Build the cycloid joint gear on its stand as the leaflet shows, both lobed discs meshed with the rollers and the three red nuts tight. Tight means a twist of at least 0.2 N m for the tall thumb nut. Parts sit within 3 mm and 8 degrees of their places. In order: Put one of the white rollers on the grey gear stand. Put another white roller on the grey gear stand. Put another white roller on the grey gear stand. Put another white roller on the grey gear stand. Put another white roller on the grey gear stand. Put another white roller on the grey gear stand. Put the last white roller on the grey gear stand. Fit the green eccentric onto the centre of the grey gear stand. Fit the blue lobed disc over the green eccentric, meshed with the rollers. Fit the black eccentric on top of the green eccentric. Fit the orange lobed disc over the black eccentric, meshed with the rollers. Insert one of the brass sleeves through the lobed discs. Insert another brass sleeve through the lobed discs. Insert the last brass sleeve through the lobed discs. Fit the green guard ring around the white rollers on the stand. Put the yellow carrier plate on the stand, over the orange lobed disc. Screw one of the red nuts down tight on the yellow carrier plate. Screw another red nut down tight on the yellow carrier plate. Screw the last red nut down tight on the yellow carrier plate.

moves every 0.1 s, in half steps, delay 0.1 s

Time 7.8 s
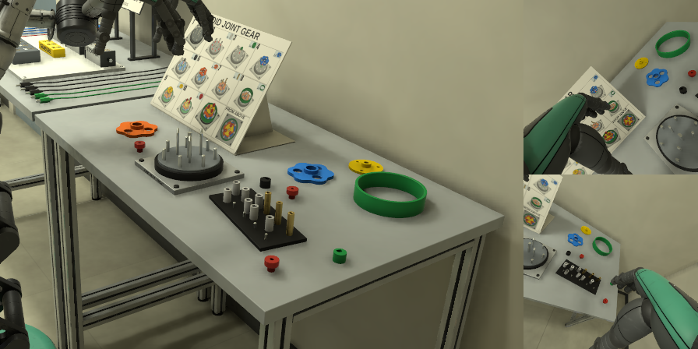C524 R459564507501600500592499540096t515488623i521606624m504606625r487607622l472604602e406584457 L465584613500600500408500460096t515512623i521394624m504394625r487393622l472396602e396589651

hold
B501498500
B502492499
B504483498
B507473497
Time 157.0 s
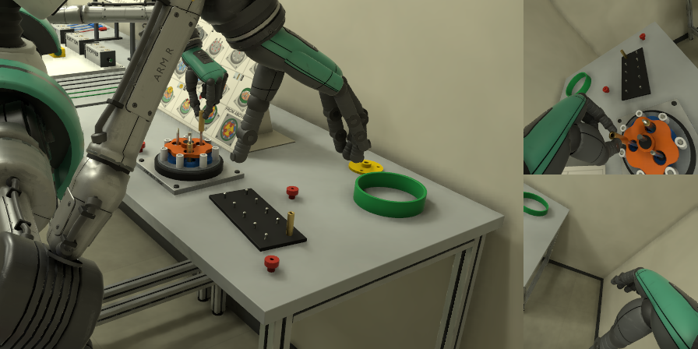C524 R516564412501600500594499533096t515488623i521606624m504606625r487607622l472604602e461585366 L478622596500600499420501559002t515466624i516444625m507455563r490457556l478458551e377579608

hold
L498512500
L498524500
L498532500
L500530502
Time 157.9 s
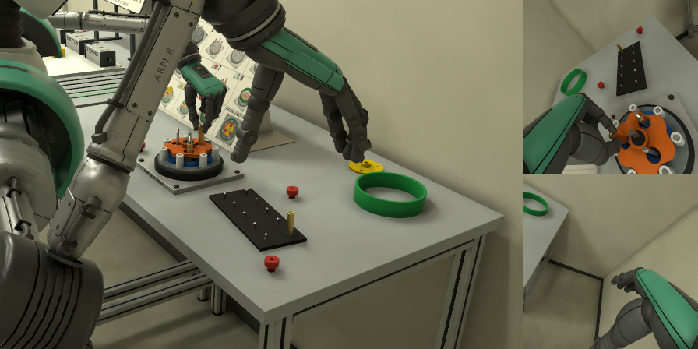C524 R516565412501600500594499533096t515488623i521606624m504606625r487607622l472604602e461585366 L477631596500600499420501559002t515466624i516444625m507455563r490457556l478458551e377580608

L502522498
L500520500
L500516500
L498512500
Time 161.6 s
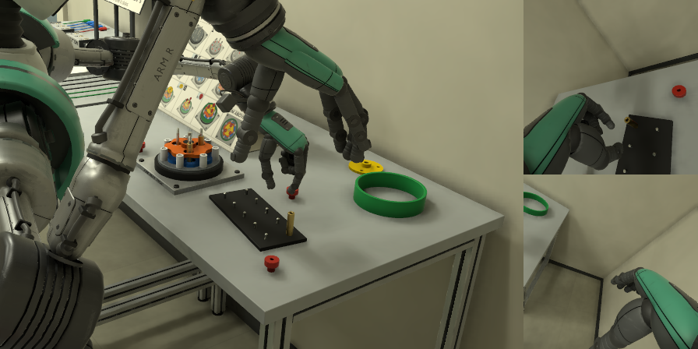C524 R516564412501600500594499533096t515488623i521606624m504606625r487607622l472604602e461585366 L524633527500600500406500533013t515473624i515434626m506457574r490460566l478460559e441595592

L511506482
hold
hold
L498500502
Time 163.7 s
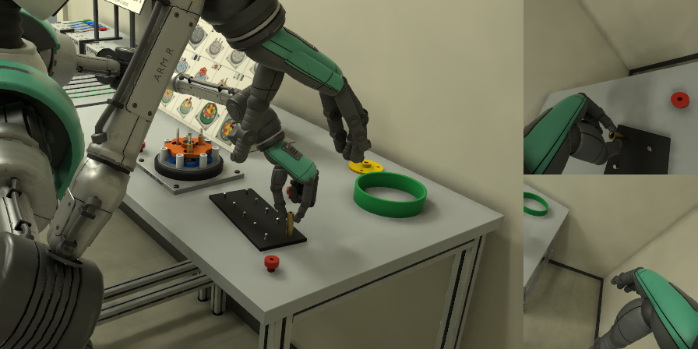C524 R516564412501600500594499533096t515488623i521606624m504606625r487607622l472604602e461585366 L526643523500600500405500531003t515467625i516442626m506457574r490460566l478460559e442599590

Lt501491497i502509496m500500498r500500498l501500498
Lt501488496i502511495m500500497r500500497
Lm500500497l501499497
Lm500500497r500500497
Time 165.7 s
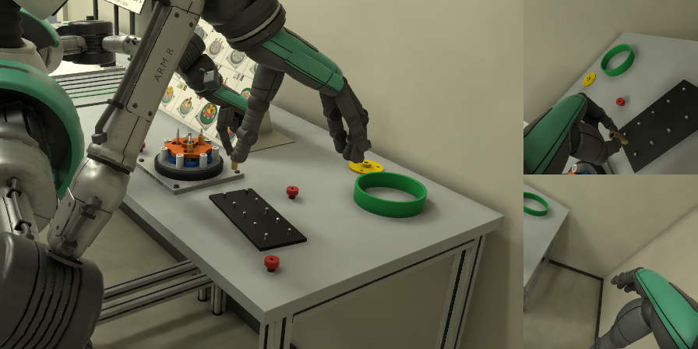C524 R516564412501600500594499533096t515488623i521606624m504606625r487607622l472604602e461585366 L494624560501600499412500452002t515466624i517443626m506455563r490458556l478458551e410588608

L428474584502446502500
L428474584502446502500
L428474582500446502500
L428476582500446502500t503489497r500499500
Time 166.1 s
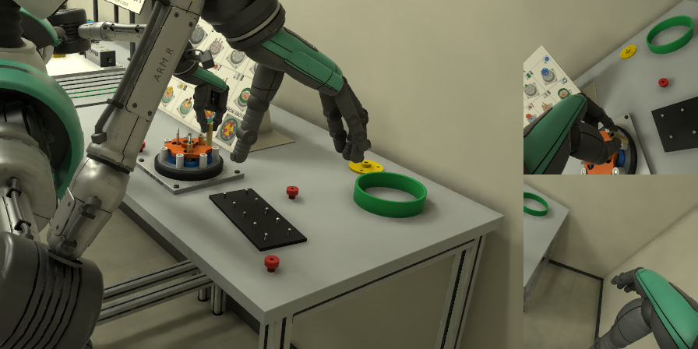C524 R516565412501600500594499533096t515488623i521606624m504606625r487607622l472604602e461585366 L480619576501600500436501423002t515466624i517443626m506455563r490458556l478458551e396584610

L432480580500448502500
L442490566500458502500
L457500549500470502500
L476512528500482502500
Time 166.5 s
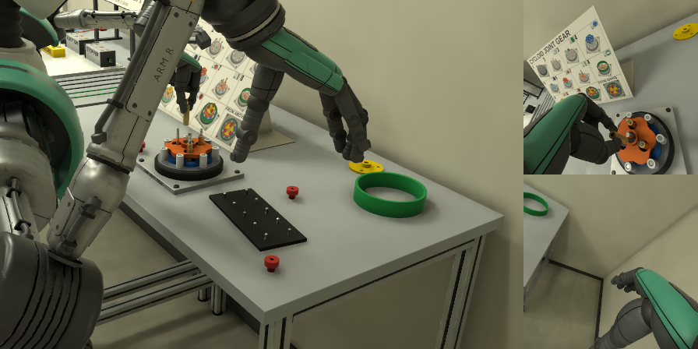C524 R516564412501600500594499533096t515488623i521606624m504606625r487607622l472604602e461585366 L467616591501600500464500407002t516466624i517443626m506455563r490457556l478458551e384580610

L490516514
L497512505
hold
L500500498500498500500
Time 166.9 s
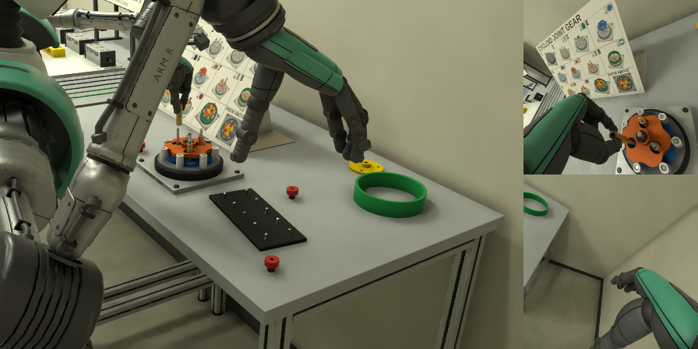C524 R516565412501600500594499533096t515488623i521606624m504606625r487607622l472604602e461585366 L465618594500600500469500405002t516466624i517443626m506455563r490457556l478458551e382580609

hold
L500500500
hold
L498504502504500499500
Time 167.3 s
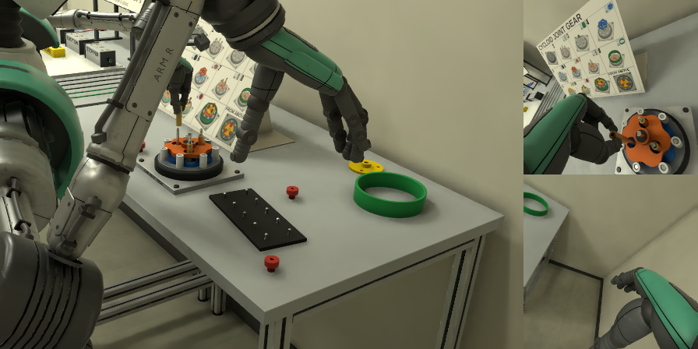C524 R516565412501600500594499533096t515488623i521606624m504606625r487607622l472604602e461585366 L465618593500600500470500405002t516466624i517443626m506455563r490457556l478458551e382580609

L496508503508500499500
L496510503
L497510505
L498510502
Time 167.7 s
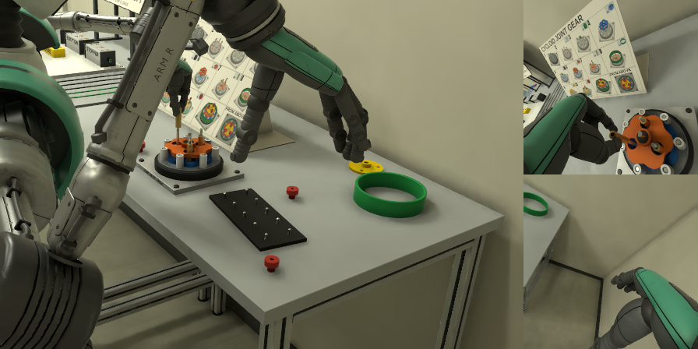C524 R516564412501600500594499533096t515488623i521606624m504606625r487607622l472604602e461585366 L464620594501600503470503405002t516466624i517443626m506455563r490457556l478458551e382581609

L500510500
hold
hold
hold
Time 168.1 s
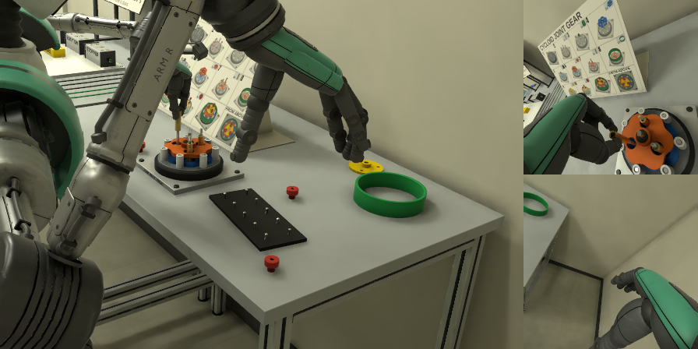C524 R516564412501600500594499533096t515488623i521606624m504606625r487607622l472604602e461585366 L464622594501600503470503405002t516466624i517443626m506455563r490457556l478458551e381581609

L500512500
L498526500
L498534500
L498532500
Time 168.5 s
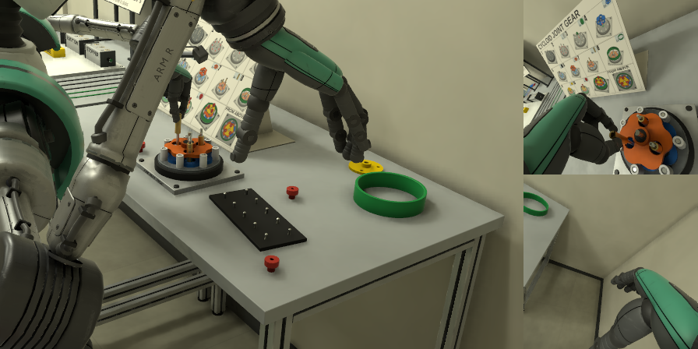C524 R516564412501600500594499533096t515488623i521606624m504606625r487607622l472604602e461585366 L464625594501600503470503405002t516466624i517443626m506455563r490457556l478458551e381581609

L500528500500500498500
L500524500
L500522498
L502522498
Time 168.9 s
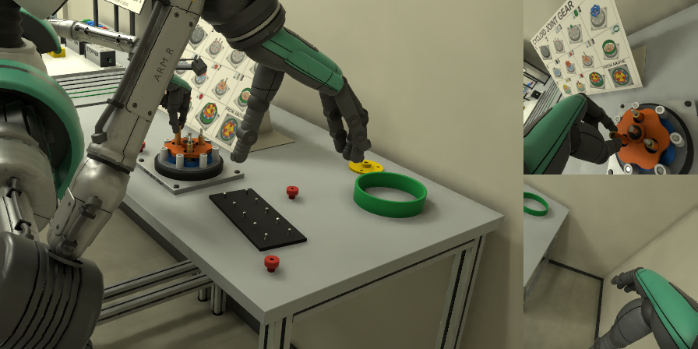C524 R516564412501600500594499533096t515488623i521606624m504606625r487607622l472604602e461585366 L464631594501600503470503405002t516466624i517443626m506455563r490457556l478458551e381582609

L502522498
L502520498
L500516498
L500512500
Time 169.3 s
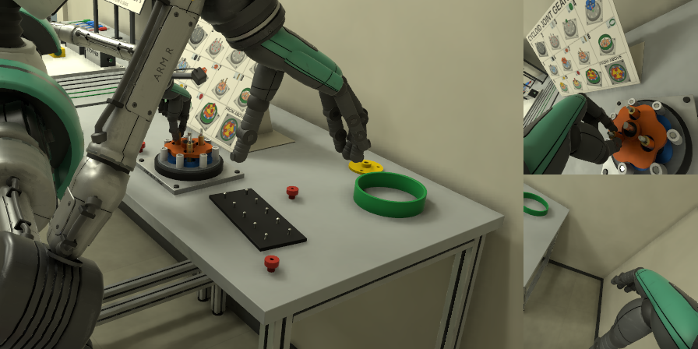C524 R516564412501600500594499533096t515488623i521606624m504606625r487607622l472604602e461585366 L464635594501600503470503405002t516465624i517443626m506455563r490457556l478458551e381583609

L500508500
hold
hold
Lt502493498i500509497
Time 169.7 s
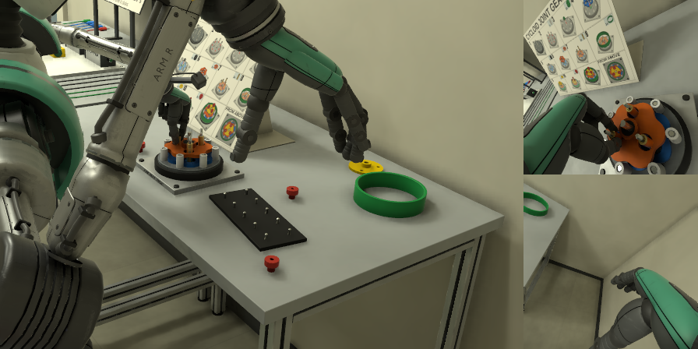C524 R516564412501600500594499533096t515488623i521606624m504606625r487607622l472604602e461585366 L464636594501600503470503405002t516465624i517443626m506455563r490457556l478458551e381583609

Lt501498499i500503499
Lt500501500i500499500
Lt500501500i501499500
Lt500502500i500498500
Lt500502500i500498500
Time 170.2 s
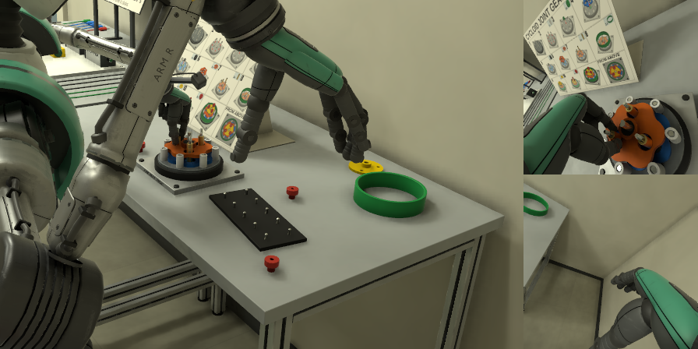C524 R516565412501600500594499533096t515488623i521606624m504606625r487607622l472604602e461585366 L464636594501600503470503405005t516468624i517440626m506455563r490457556l478458551e381583609

Lt500505500i499493499m500500502r500501501l500501501
Lt500505500i499493499m500499504r500500503l501503503
Lm500501505r500500504l501502505
Li499498500m500502507r500501503l500501503
L500494500m500501504r500503504l500499504
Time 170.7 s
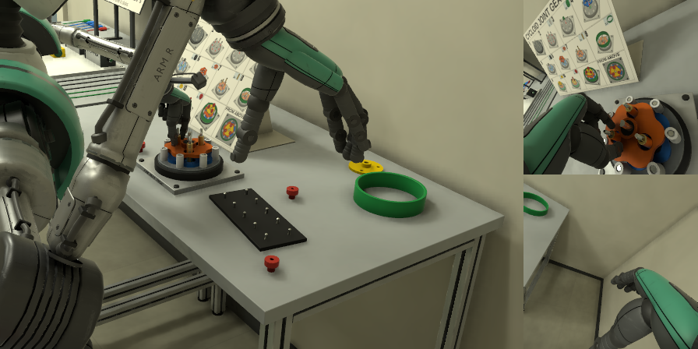C524 R516564412501600500594499533096t515488623i521606624m504606625r487607622l472604602e461585366 L464636594501600503470503405013t515473624i516433625m506455567r490457560l478460554e381583609

L500470500m500499503r500502504l501501504
L500444500m500500502r500501505l501501504
L498430500m500500502r500500502
L498434500m500500502r500500502
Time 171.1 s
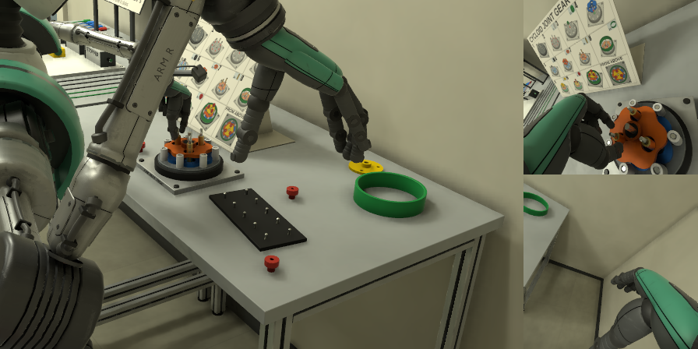C524 R516564412501600500594499533096t515488623i521606624m504606625r487607622l472604602e461585366 L464629594502600503470503405014t515473624i515433625m507456572r490460565l479461559e381581609

L500456500m500500502
hold
L500498500
hold
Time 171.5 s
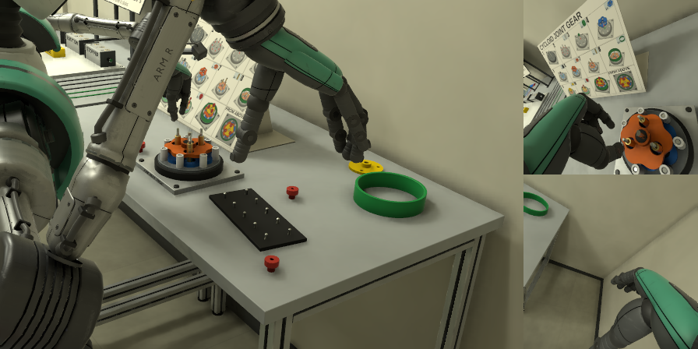C524 R516565412501600500594499533096t515488623i521606624m504606625r487607622l472604602e461585366 L464622594501600503470503405013t515473624i515433625m507456574r490460566l479461559e381581609

hold
Lt499504501i500495501m499500505
Lt499516502i500484502m499496522
Lt500529501i503471501m498475543
Lt500533498i506469498m499452544
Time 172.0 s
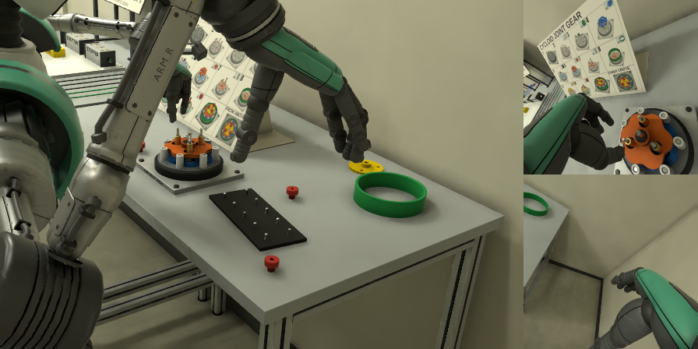C524 R516564412501600500594499533096t515488623i521606624m504606625r487607622l472604602e461585366 L464622594501600503470503405039t515488626i516416628m505452599r490460566l479461559e381581609

Lt501524497i508478497m499443527
Lm502464507
Lm502481500
hold
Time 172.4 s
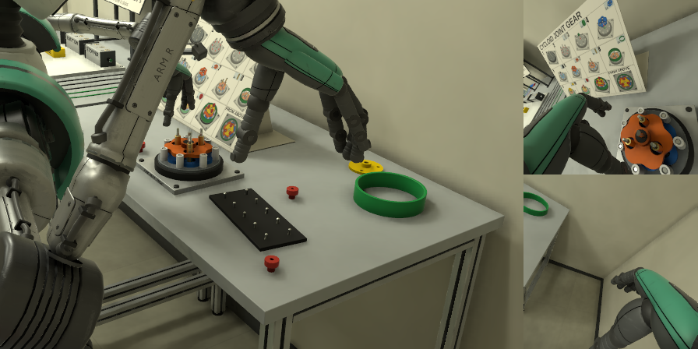C524 R516564412501600500594499533096t515488623i521606624m504606625r487607622l472604602e461585366 L464622594501600503470503405096t515511623i523396625m506397625r490460566l479461559e381581609

L506500497t500498500i500502500m501504500
L533504489504506497500t500492501i500508500m500512500
L563510478507512495500t500487501i500510500m500512500e570520505
L586514468509516494500t500485501i500508499m500512500e592526503
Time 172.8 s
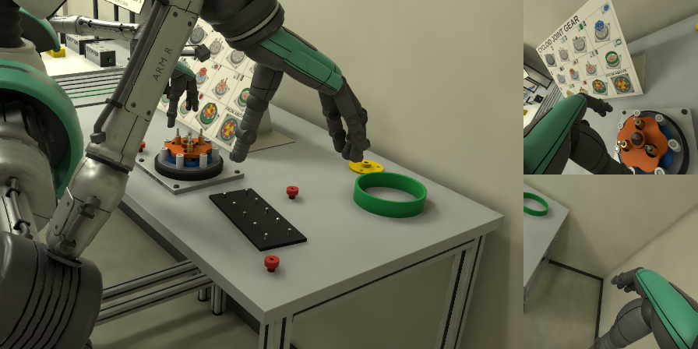C524 R516564412501600500594499533096t515488623i521606624m504606625r487607622l472604602e461585366 L470623592503600505466506406084t516504624i523405626m506405625r490460566l479461559e388583610

L597514462511518492500t499487500i500509499m500512500
L601518459511518492500t499488500i500512500m500512500
L601518459511518490500t500487500i500512500m500512500
L601516461511518490500t500489500i500512500m500512500
